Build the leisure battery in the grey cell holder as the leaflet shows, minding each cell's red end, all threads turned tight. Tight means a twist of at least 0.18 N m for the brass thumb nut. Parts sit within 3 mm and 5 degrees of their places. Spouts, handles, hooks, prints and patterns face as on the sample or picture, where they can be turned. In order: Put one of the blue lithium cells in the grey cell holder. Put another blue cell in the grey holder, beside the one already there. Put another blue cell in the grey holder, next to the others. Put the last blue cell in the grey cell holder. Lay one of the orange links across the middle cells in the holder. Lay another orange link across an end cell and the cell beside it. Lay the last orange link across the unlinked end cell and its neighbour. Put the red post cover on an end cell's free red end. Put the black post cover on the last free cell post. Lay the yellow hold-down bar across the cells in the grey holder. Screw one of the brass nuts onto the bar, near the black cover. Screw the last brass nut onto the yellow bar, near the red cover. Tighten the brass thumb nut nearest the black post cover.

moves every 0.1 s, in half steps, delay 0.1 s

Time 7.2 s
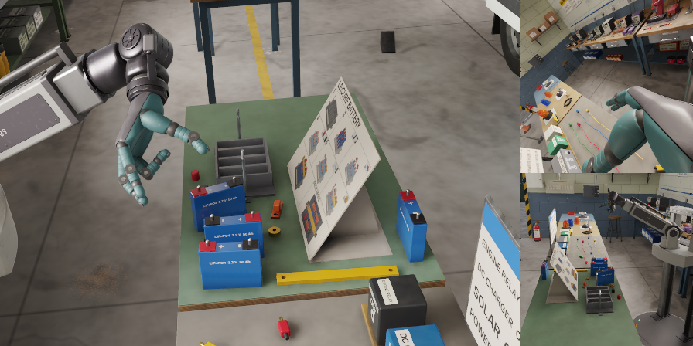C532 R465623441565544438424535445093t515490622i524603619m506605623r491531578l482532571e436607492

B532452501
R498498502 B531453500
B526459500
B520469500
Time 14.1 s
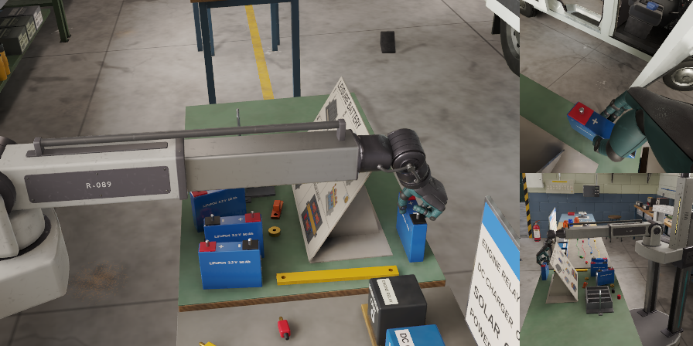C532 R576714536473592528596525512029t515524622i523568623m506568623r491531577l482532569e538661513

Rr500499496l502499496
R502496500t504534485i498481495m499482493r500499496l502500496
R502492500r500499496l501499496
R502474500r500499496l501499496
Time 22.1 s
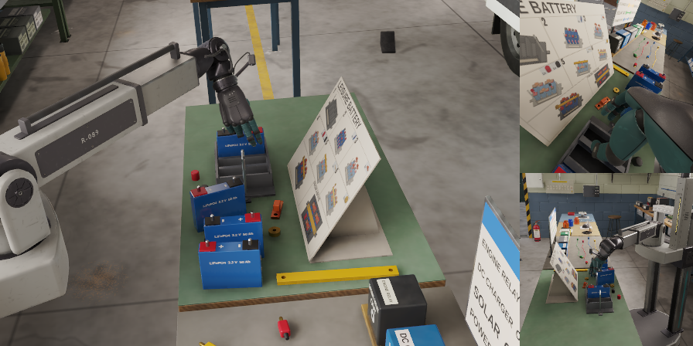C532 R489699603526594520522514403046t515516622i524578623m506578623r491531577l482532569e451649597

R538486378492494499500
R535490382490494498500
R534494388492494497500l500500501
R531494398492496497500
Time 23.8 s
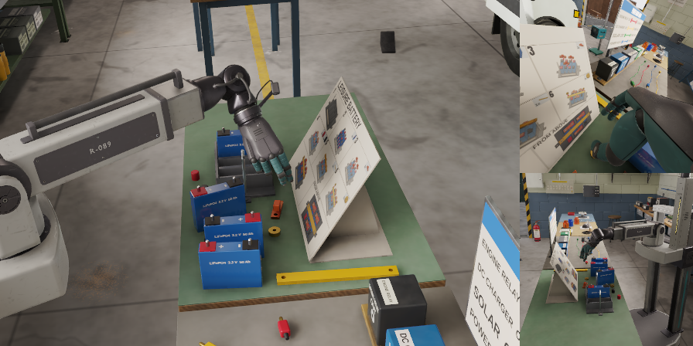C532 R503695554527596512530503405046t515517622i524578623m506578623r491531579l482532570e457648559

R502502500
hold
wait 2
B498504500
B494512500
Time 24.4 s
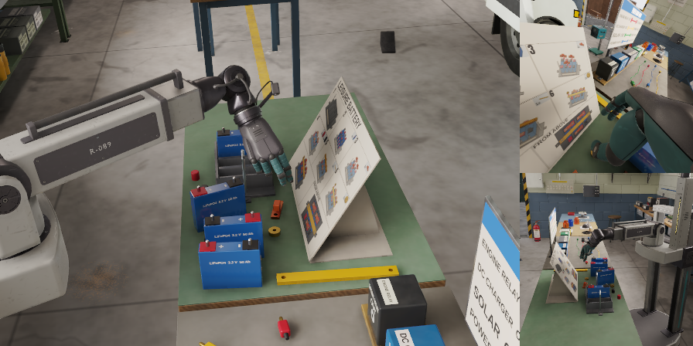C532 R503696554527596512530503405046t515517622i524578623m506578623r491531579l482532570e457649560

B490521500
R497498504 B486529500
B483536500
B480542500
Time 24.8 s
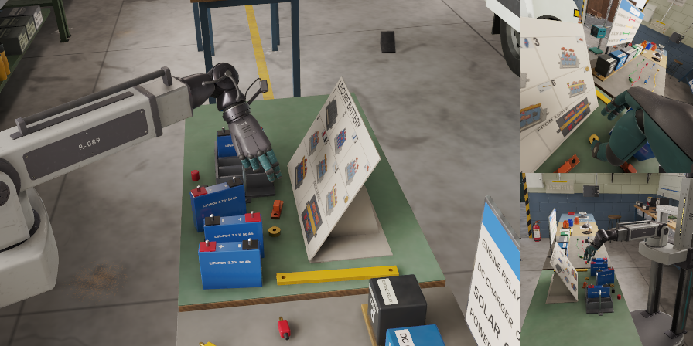C532 R493696561527596512530503405046t515517622i524578623m506578623r491531579l482532570e447649567

B478546500
B476548500
B476549500
B476549500
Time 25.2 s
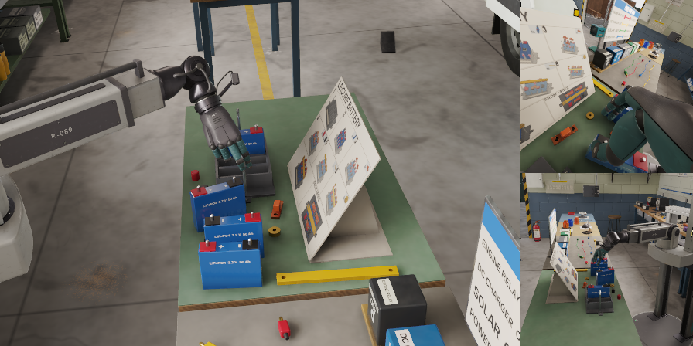C532 R474695574527596512530503405046t515517622i524578623m506578623r491531579l482532570e429649580

B477547500
B479542500
B482537500
B486530500
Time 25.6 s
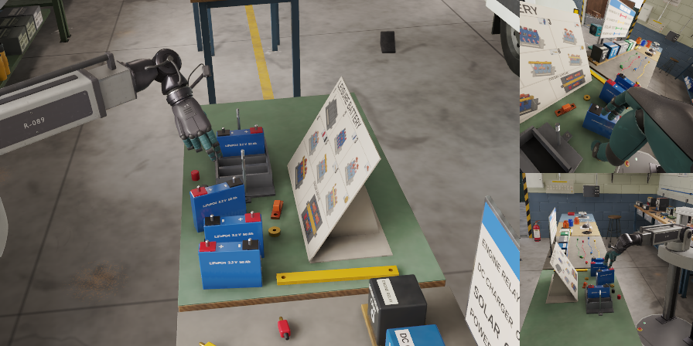C532 R460695585527596512530503405046t515517622i524578623m506578623r491531579l482532570e416649589

B490522500
B494513500
hold
hold
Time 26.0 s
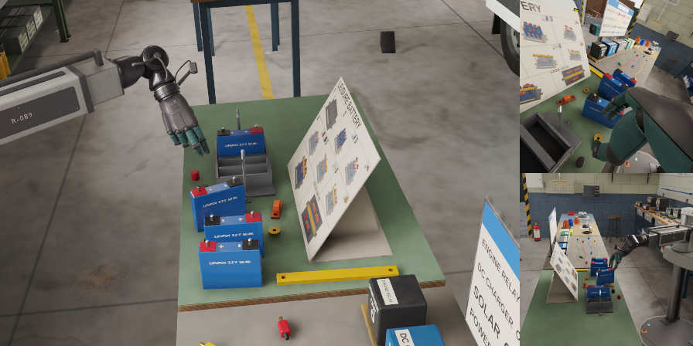C532 R453695590527596512530503405046t515517622i524578623m506578623r491531579l482532570e408649595

hold
hold
R506502485500498500500
R516506466498496500500
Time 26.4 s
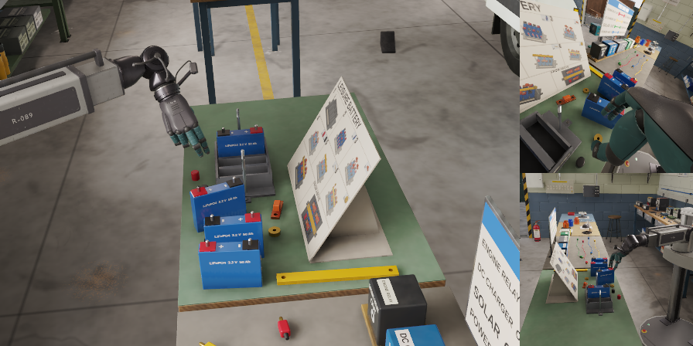C532 R453696589527596512531503405046t515517622i524578623m506578623r491531579l482532570e407649595

R521510447498496500500
R524510437496496501500
R527508431496494501500
R527506431
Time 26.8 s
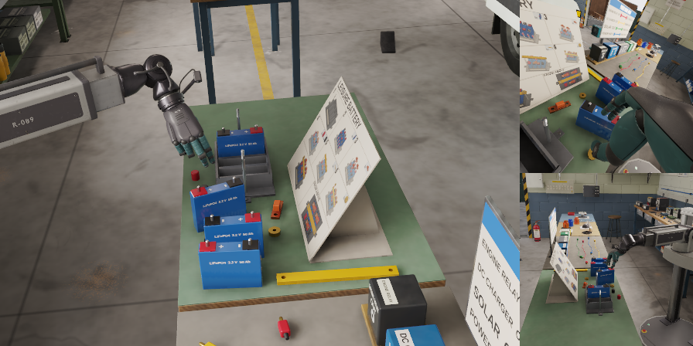C532 R458697577526596511534501406046t515517622i524578623m506578623r491531579l482532570e410651584

R524506439498496500500
R518506450
R513512468498498500500
R509518481
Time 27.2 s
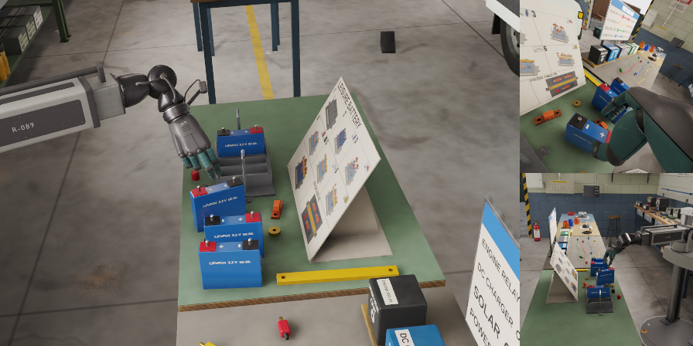C532 R461699566525596510537500407046t515517622i524578623m506578623r491531579l482532570e413652576

R505514493
hold
hold
R499516496
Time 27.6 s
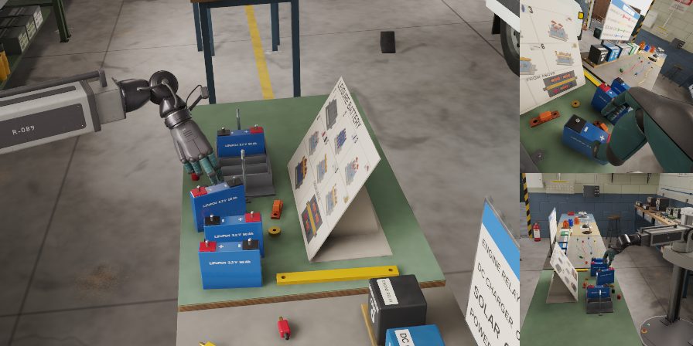C532 R462701565525596510537500407046t515517622i524578623m506578623r491531579l482532570e413654575

R497534493t500501500i500498500m500498500
R499542494t500504500i500495500m500495500
R500542498500498500500
R502536500t500504500i500494500m500495500
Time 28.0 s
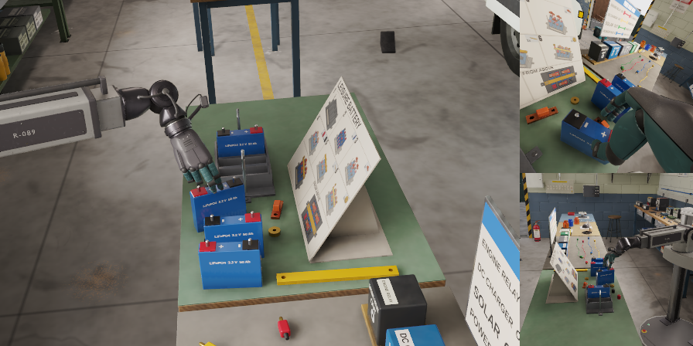C532 R461708564526596510537500407040t515519622i524574623m506574623r491531579l482532570e412660574

R502528500500500500500t500503500i500494500m500495500
R502514498t500503500i500494500m500495500
Rt500504500i500494500m500495500
R500502500t499504500i500499500m500495500
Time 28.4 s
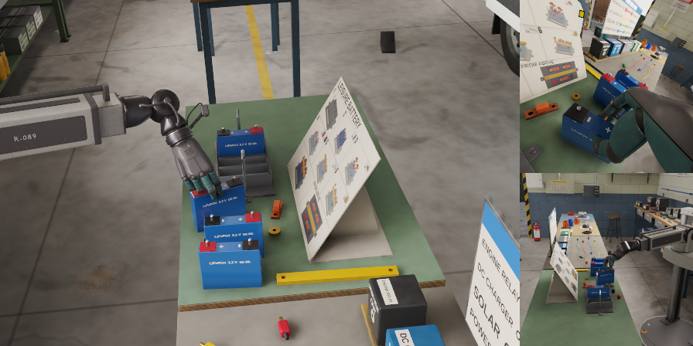C532 R461712564526596510537500407030t516523622i524568623m506569623r491531579l482532570e412663574

Rt499504500m500499500
Rt501511497i498491498m500494498r500500498l500500499
Rt502523492i497483496m499488495r500499496l501499497
R502500500t503532486i497478494m499482492l502499496
R502498500r500499496l502499496
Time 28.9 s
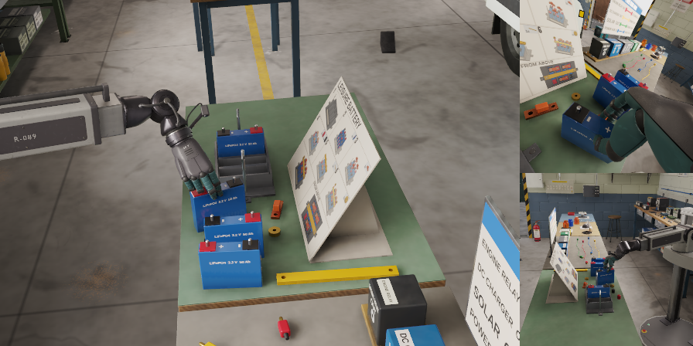C532 R461712564526596510537500407026t515526622i524567623m506567623r491530576l483531567e412663574

R502492500t503532486i497479494m499482492r500499496l502500496
R502476500i497479494m499482493r500499496l501499496
R502454500t504532486r500499496l501499496
R501430504r500499496l500499496
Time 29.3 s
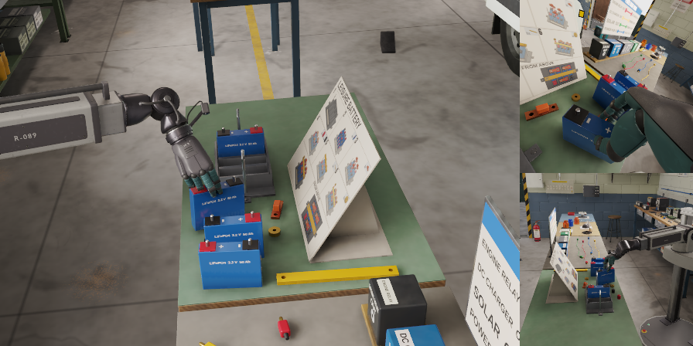C532 R462708565525596510537500407026t514525622i523566623m506566623r492529572l484530562e412659574

R503406509t506533485m499483493r500499496
R507390521500502498500r500499496
R511386534498504498500r500499496l500501498
R515392555498506498500
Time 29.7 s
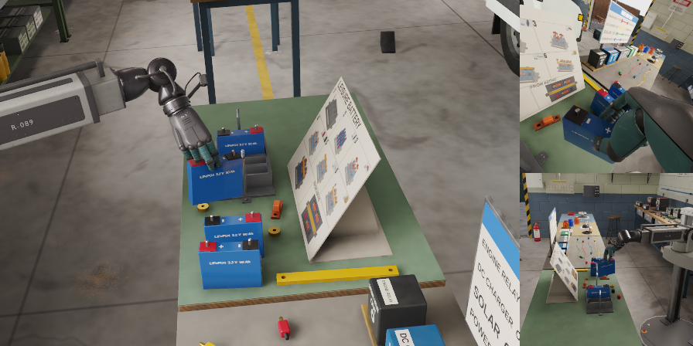C532 R463688569526596509536499407026t514525622i523566623m505566623r492528568l483530558e414643578

R521402574498506498500
R523424595500508498500r500500497
R523444609501508496500
R522464617501508496500
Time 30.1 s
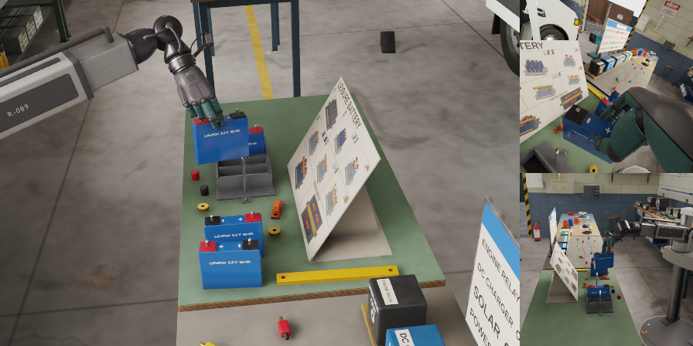C532 R467672587528596507530498405026t515525622i523566623m505566623r492528565l483531557e420630597

R517476620501508496500
R515488622503508496500
R511494623503510496500
R509502623504512499500
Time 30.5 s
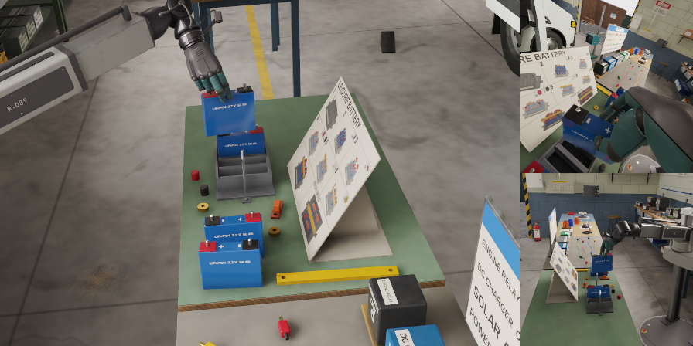C532 R470669613531595505524498403026t515525622i523566623m505566623r492528565l483531557e425628621

R509508621504514501500
R509524609502516502500
R507542594501516504500
R506560566501514506500
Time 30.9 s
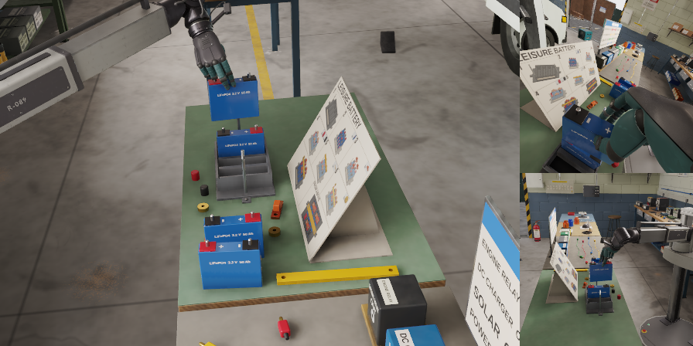C532 R472675637530595502512499401026t515525622i523566623m505566623r492528565l483531557e432632645

R504568539501508504500
R501566516502504502500
R499556506
R500542500
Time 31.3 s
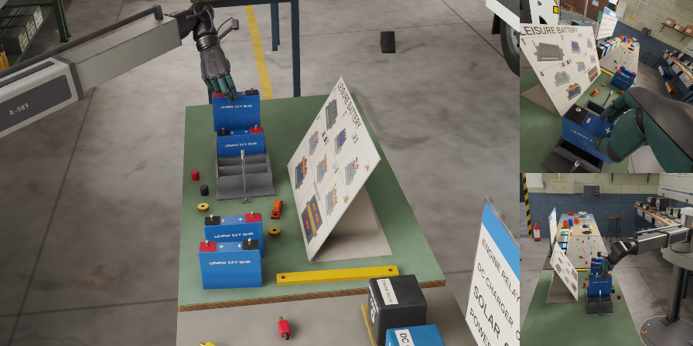C532 R472688642528596502508499400026t515525622i523566623m505566623r492528565l483531557e434641651

R500530498
R500512498
hold
hold
